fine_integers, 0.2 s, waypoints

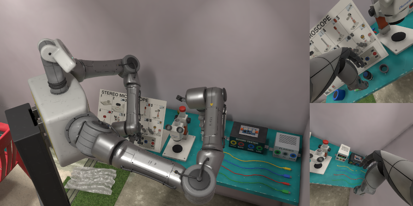R 585 -243 430, -1 0 -100, 94 34 -1, 69, tips 12 8 134, 26 94 136, 7 94 135, -11 44 71. L 383 128 86, 0 0 -100, -77 -64 0, 56, tips 13 -15 134, 25 -87 136, 7 -86 136, -11 -43 72. Base. Camera -55 -1056 1362, 34 70 -62, 87 -48 -7
58450,-24330,42963,-18002,-25692,53,6928,1166,830,13395,2575,9355,13555,673,9403,13547,-1102,4358,7129,38264,12798,8558,-28426,13359,34,5563,1269,-1479,13420,2547,-8674,13552,659,-8649,13559,-1059,-4334,7155,0,0,0

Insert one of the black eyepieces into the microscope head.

58446,-24314,42968,-18007,-25700,62,6937,1154,859,13393,2572,9348,13557,674,9392,13547,-1101,4358,7139,38287,12792,7981,-28426,13359,35,5150,1369,-1879,13420,2547,-8374,13552,659,-8250,13559,-1057,-4335,7165,2,7,-2
